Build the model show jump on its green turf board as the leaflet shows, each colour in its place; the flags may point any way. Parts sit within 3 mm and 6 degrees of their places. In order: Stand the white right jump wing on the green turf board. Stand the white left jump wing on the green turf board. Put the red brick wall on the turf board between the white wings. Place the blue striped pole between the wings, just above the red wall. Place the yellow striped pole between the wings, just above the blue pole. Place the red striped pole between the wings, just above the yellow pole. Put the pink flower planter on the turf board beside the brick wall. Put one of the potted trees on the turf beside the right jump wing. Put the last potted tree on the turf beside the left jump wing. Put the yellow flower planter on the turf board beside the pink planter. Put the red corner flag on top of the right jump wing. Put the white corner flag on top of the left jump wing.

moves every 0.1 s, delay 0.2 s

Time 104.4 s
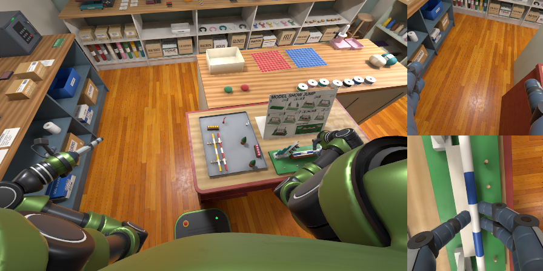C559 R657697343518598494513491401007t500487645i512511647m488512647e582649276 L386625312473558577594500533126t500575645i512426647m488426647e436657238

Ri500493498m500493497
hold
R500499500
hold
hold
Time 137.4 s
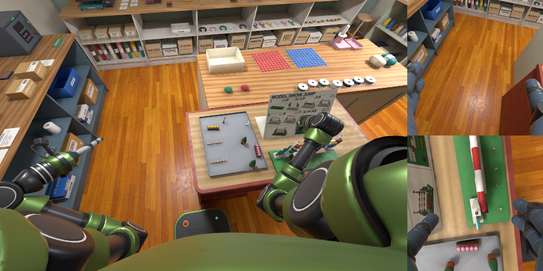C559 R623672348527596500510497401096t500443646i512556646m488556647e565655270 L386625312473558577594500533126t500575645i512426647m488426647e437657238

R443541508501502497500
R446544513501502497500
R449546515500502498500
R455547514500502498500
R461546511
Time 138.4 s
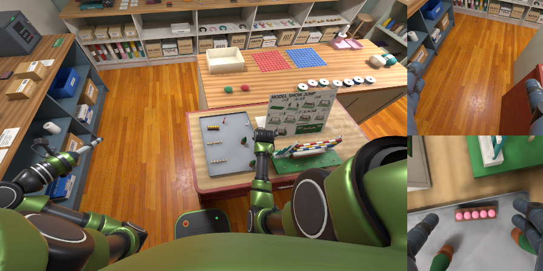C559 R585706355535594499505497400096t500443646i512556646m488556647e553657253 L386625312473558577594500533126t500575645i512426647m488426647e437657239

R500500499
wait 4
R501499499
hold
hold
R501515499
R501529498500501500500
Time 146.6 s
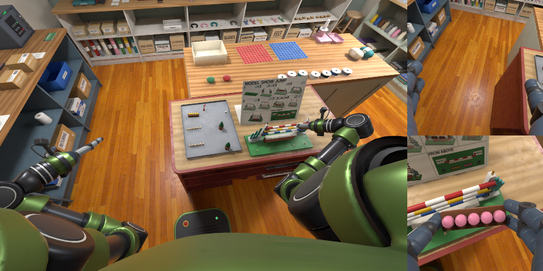C559 R637668365519581555598485488075t500452646i512544647m488544647e583648278 L386625311473558577594500533126t500575645i512426647m488426647e437657238

R498499500
hold
hold
hold
hold
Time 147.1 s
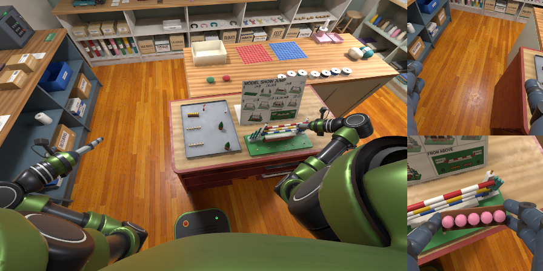C559 R637668365519581555598485488075t500452646i512544647m488544647e582648279 L386625312473558577594500533126t500575645i512426647m488426647e437657238

R500503498500499500500
R500509499499498501500
R500523499497496502500
R502536499495495503500
R503549498492493504500
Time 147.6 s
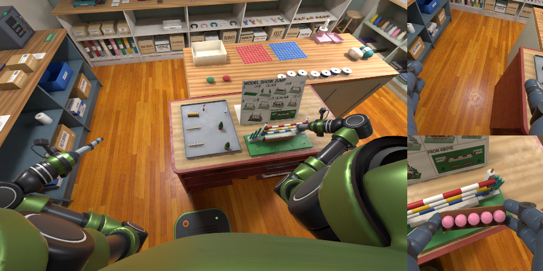C559 R637671365517582555598486490075t500452646i512544647m488544647e583648279 L386625312473558577594500533126t500575645i512426647m488426647e437657239

R505556497491491504500
R504560496490490505500
R503559496490490505500
R500556497490491505500
R499549498491492504500
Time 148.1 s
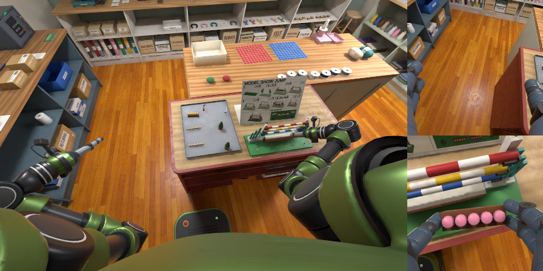C559 R639693364506589546600492503075t500452646i512544647m488544647e587645283 L386625312473558577594500533126t500575645i512426647m488426647e436657238

R498540498493493503500
R498531498495495502500
R498519498497497501500
hold
hold
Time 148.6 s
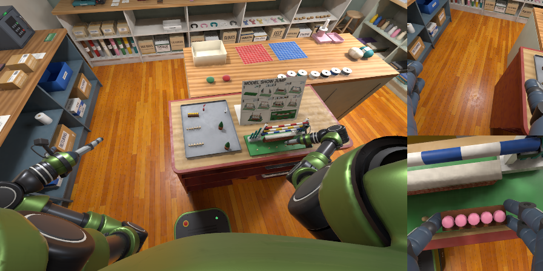C559 R638709364498593538599497513075t500452646i512544647m488544647e593640288 L386625311473558577594500533126t500575645i512426647m488426647e436657238

hold
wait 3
R498498500
hold
hold
R499499499
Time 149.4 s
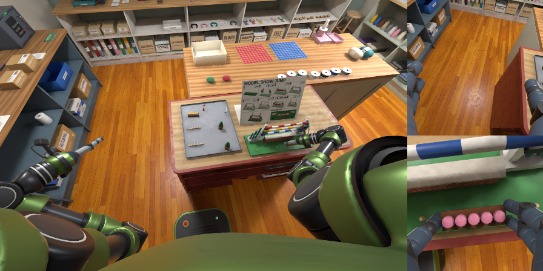C559 R638711364498593537599497513075t500452646i512544647m488544647e593640289 L386625311473558577594500533126t500575645i512426647m488426647e436657238

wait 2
R499504500
R498508500499500500500
R498511500
R498510500
R499508499
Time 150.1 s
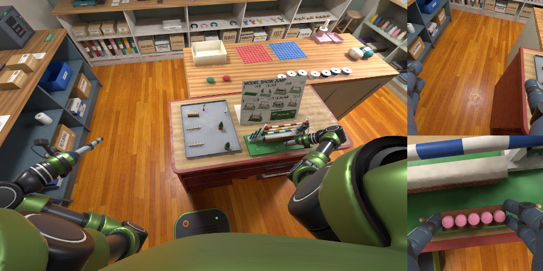C559 R637712364498593536599497513075t500452646i512544647m488544647e594639290 L386625312473558577594500533126t500575645i512426647m488426647e436657238

R499507499
R499506499
R499507499
R499507499
R499507499
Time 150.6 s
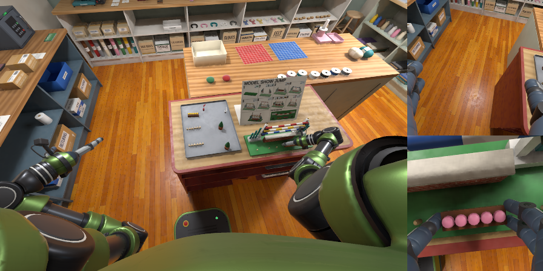C559 R637716364498593536599497513075t500452646i512544647m488544647e595638291 L386625311473558577594500533126t500575645i512426647m488426647e436657238

hold
R499502499
hold
hold
hold
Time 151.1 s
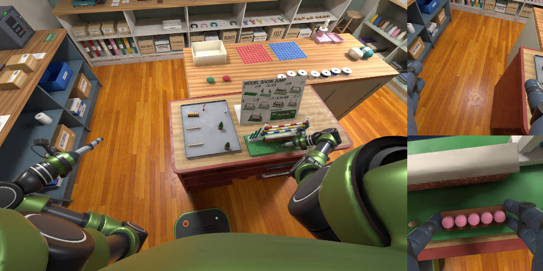C559 R637718364498593536599497513075t500452646i512544647m488544646e595637292 L386625312473558577594500533126t500575645i512426647m488426647e437657239

Rt500505500i500495500m500496500
Rt500501500i500500501m500500501
Rt500498500i500502500m500502500
Rt500497500i500503500m500503500
Rt500496500i500504500m500504500
Rt500492500i500509500m500511500
Rt500494500i500509500m500513500
Rm500515500
Rm500514500
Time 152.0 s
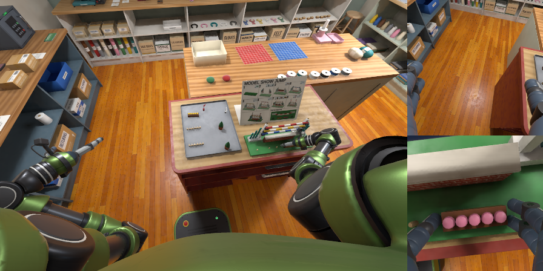C559 R637718364498593536599497513090t500444646i512553647m488549647e595638292 L386625312473558577594500533126t500575645i512426647m488426647e437657239

Rm500511499
hold
Rm500504499
Rt500501500
Rt500505500i500497500m500494501
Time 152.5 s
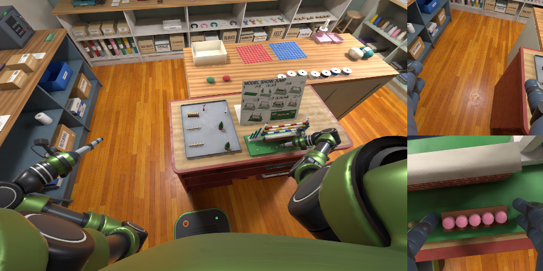C559 R637718364498593536599497513100t500443646i512556647m488563646e595637292 L386625312473558577594500533126t500575645i512426647m488426647e436657238

Rt500510501i500494501m500490502
Rt500511501i500492501m500488502
R499499499t500505500i500496500m500491501
R499495499t500499500i500500499
R499489499t500501499i500499499
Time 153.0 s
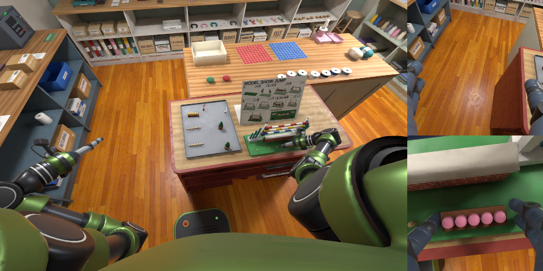C559 R637718364498593536599497513086t500451646i512550648m488558647e595637292 L386625312473558577594500533126t500575645i512426647m488426647e437657238

R499479499t500493499i500506499m500500499
R499470499t500502500i500497500m500498500
R498462498502501499500t500511500i500489500m500490500
R496458498503503497500t500512500i500489500m500488500
R487457496506506496500t500511500i500489500m500489500
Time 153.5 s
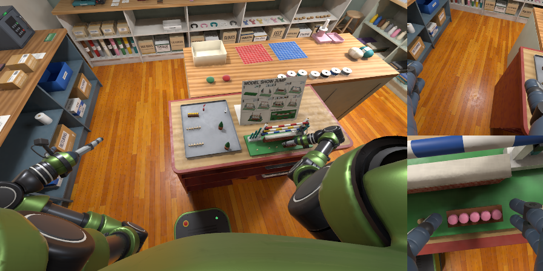C559 R637712364498593536599497513086t500449646i512551647m488553647e594639290 L386625311473558577594500533126t500575645i512426647m488426647e436657238

R475459494509508496500t500510500i500489500m500489500
R459462491510508497500t500505500i500495500m500489500
R446463489511506499500t500505500i500495500m500495500
R437465488510504501500i500497500m500495500
R433467489510503502500t500504499i500497499m500499499
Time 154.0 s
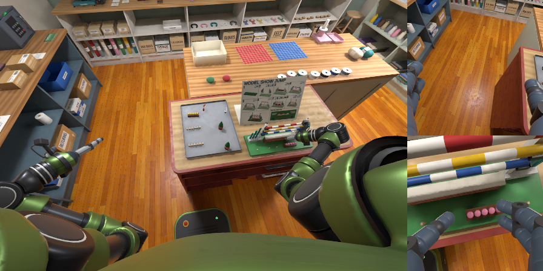C559 R629695363506589544600491504054t500464646i512535647m488536647e582648281 L386625311473558577594500533126t500575645i512426647m488426647e436657238

R431470492510504502500t500501500i500498500m500497500
R429473495511506502500
R428476499512507502500
R428479504512507502500
R429484511512507503500
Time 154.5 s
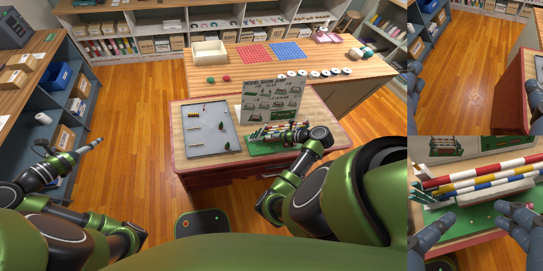C559 R602683360508583556600493496049t500467646i512533647m488532647e563656266 L386625312473558577594500533126t500575645i512426647m488426647e437657238

R430488518511507503500
R431494524509507504500
R433498529508507504500
R434503533507507504500
R436506536506507503500
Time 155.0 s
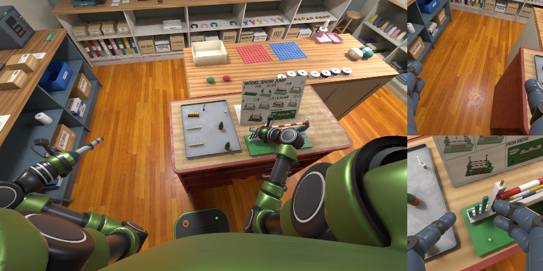C559 R571677368513574566599498484049t500466646i512532647m488532647e552657250 L386625312473558577594500533126t500575645i512426647m488426647e437657239

R437511537504507502500
R439516539503507502500
R441522540502507501500
R445527541501508500500
R451532539500508499500
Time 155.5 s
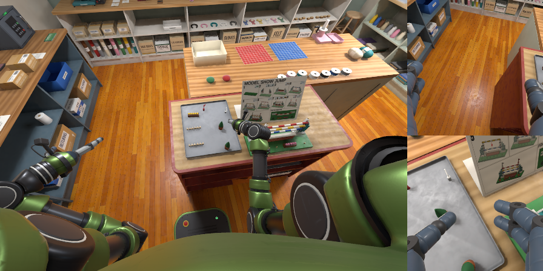C559 R548681381517571568597501474049t500466646i512532647m488532647e553657252 L386625312473558577594500533126t500575645i512426647m488426647e437657239

R458535537500508499500
R468533530500506499500
R478528523500505499500
R488518514
hold
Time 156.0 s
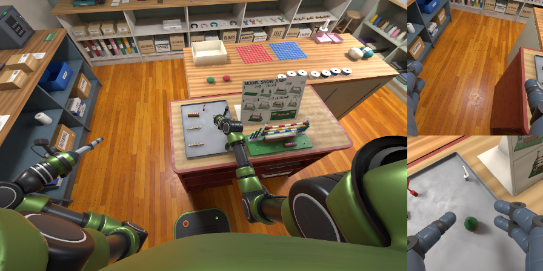C559 R530695396526571566593500463049t500466646i512532647m488532647e550656268 L386625311473558577594500533126t500575645i512426647m488426647e437657238

hold
hold
hold
hold
hold
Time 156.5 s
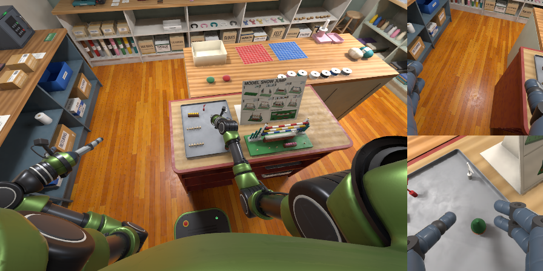C559 R528697398527571566593500462049t500466646i512532647m488532647e549655271 L386625311473558577594500533126t500575645i512426647m488426647e437657238

hold
R501501499
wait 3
R501499499
hold
hold
R501513499
R501527499
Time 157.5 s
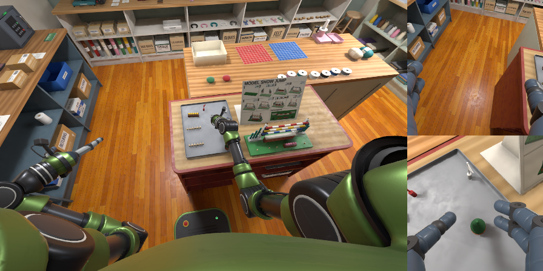C559 R528697398527571566593500462049t500466646i512532647m488532647e549655271 L386625311473558577594500533126t500575645i512426647m488426647e437657238

R501538498
R501540499
R501536499
R501529499
R501521499
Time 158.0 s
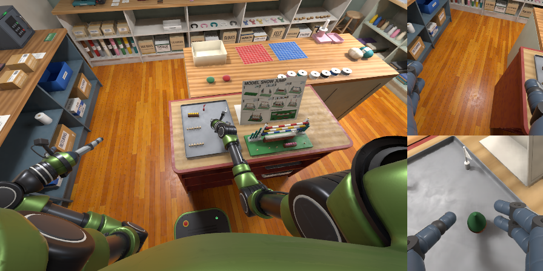C559 R529711398527571565593500462049t500466646i512532647m488532647e549655272 L386625311473558577594500533126t500575645i512426647m488426647e437657238

R501514499t500505500i500495500m500495500
R501509499
R500505499t500505500i500494500m500495500
Rt500506500i500494500m500494500
R500500499t500506500i500494500m500494500
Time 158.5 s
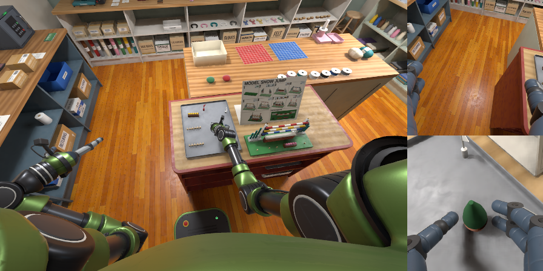C559 R529717398527571566593500462041t500470646i512529647m488528647e548655274 L386625311473558577594500533126t500575645i512426647m488426647e437657238

Rt500506500i500494500m500494500
Rt500506500i500494500m500494500
Rt500506500i500494500m500494500
Rt500500499i500494500m500499500
R501498499t500504499i500498499m500497499
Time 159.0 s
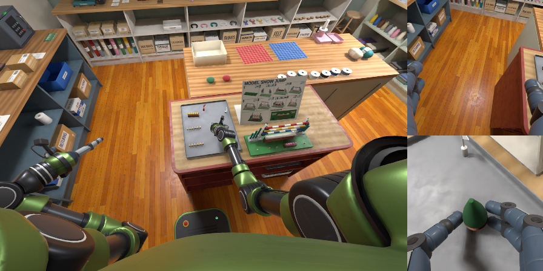C559 R529717398527571566593500462027t500477646i512521647m488522647e548655274 L386625311473558577594500533126t500575645i512426647m488426647e437657238

R501496499t500509497i500495498m500493498
R501491499t500514495i500493496m500490496
R501486499t500511496i500494498m500491497
R500480499i500493498m500490497
R500477499
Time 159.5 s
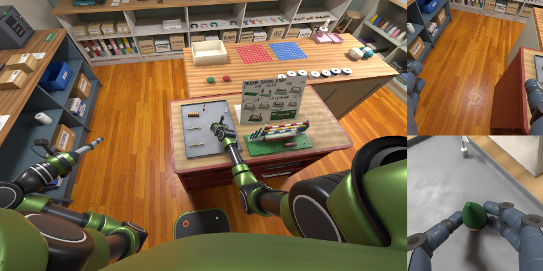C559 R529715398527571566593500462024t500480645i512519646m488521647e549655273 L386625311473558577594500533126t500575645i512426647m488426647e437657238

R500479499
R501486499t500510497m500489497
Ri500492498
hold
Rt500511497
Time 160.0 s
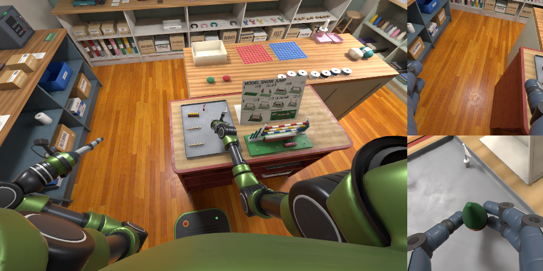C559 R529709398527571566593500462023t500479645i512519646m488521647e549655272 L386625311473558577594500533126t500575645i512426647m488426647e437657238

hold
R501498499i500492497m500488496
R504490497t500512496
R510481493
R522472485500501501500i500492497
R534468476500502501500
R544466468500503501500t500513495i500491497
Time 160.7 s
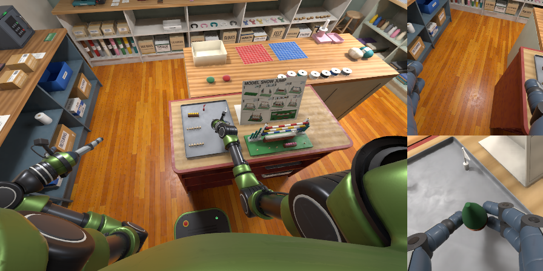C559 R530706398527571566593500462023t500479645i512518646m488521647e549655270 L386625311473558577594500533126t500575645i512426647m488426647e437657238

R550467463m500487496
R553469460501503500500
R554471459501503500500
R553473457500503500500
R553474455500503500500
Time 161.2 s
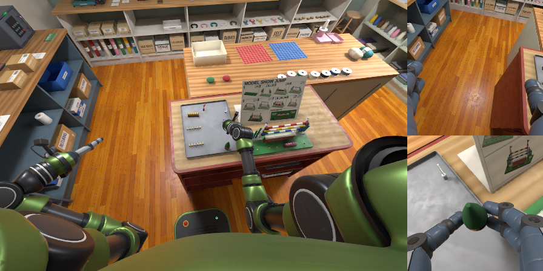C559 R546693386528571565592501460023t500480645i512518646m488521647e553657256 L386625311473558577594500533126t500575645i512426647m488426647e437657238

R553476454500504500500
R555479455500504500500
R558483458500504500500
R562488464500504500500
R566493472
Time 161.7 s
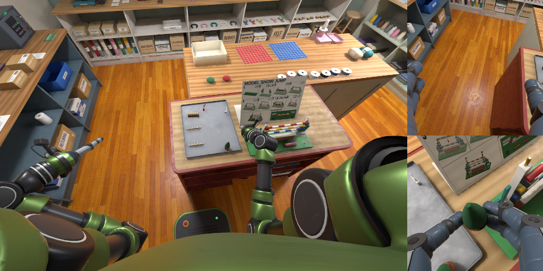C559 R568683368530571564590502456023t500480645i512518646m488521647e550656241 L386625312473558577594500533126t500575645i512426647m488426647e437657239

R570498480499503500500
R573503488499504500500
R574506494
R574510498499504501500
R573512501499504501500
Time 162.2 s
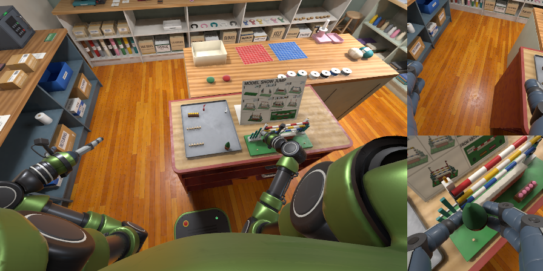C559 R594680358532571563588503453023t500480645i512518646m488521647e546656243 L386625312473558577594500533126t500575645i512426647m488426647e437657239

R572515504
R571518506499503500500
R569521509499503500500
R568524510499504501500
R566528512
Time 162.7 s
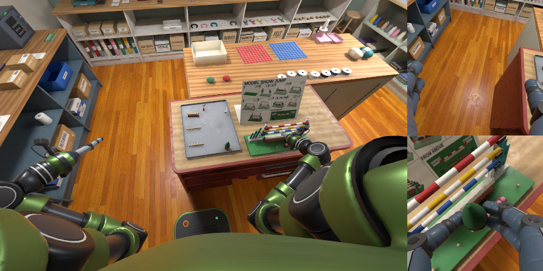C559 R624686359533572561586503449023t500480645i512518646m488521647e557657258 L386625312473558577594500533126t500575645i512426647m488426647e437657239

R563531512499503501500
R558533512
R552533512499502500500
R541529511
R531523509
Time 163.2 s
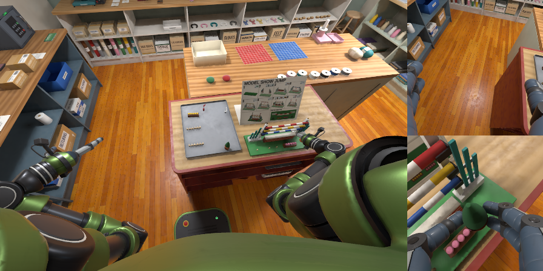C559 R652699365535573559584504445023t500480645i512518646m488521647e580651273 L386625312473558577594500533126t500575645i512426647m488426647e436657238

R518514505
hold
hold
hold
hold
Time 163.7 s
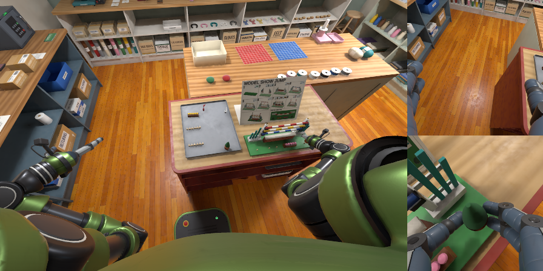C559 R663707368535574558583504445023t500480645i512518646m488521647e588646278 L386625312473558577594500533126t500575645i512426647m488426647e436657238

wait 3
R499499499
hold
hold
R498503499
R498508500
R498511500t500512496
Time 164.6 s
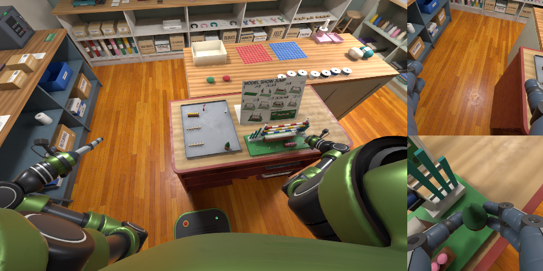C559 R663707368535574558583503445023t500480645i512518646m488521647e588646278 L386625312473558577594500533126t500575645i512426647m488426647e436657238

R499510500
R500508499
R500506499
R500506499
R499507499
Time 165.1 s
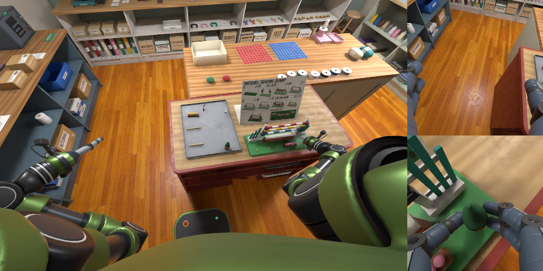C559 R662711368535574558583503445023t500480645i512518646m488521647e589646279 L386625312473558577594500533126t500575645i512426647m488426647e436657238

R499507499
R499507499
hold
hold
R499501499500500501500
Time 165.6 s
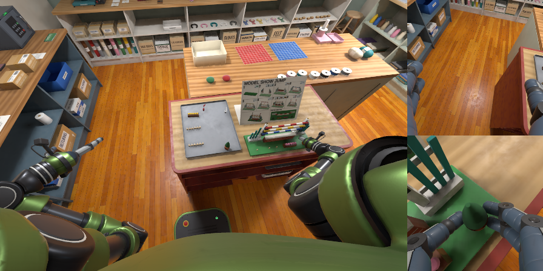C559 R662714368536573558583503445023t500480645i512518646m488521647e590645279 L386625312473558577594500533126t500575645i512426647m488426647e436657238

R499501499
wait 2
Rt500506499i500495499m500493498
Rt500499500i500499500m500499500
Rt500498500i500501500m500502500
Rt500497500i500503500m500503500
Rt500497500i500504500m500504500
